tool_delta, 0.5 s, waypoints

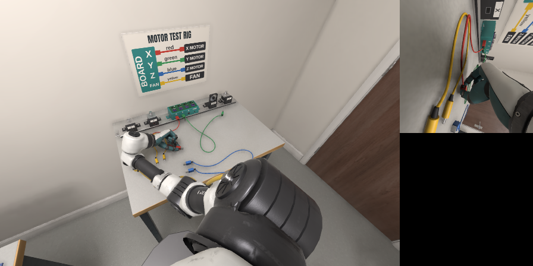R -94 619 506, 78 62 -9, 12 0 99, 1, tips 15 34 124, 17 56 126, 6 44 68, -10 40 60, -21 40 54. Base. Head -58 45. Camera 632, 2 72 70, 100 -3 0

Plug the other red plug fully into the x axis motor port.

R486500489499499500499t502515495i502486494m500501495r500501497l500501497 B500500500 E500500
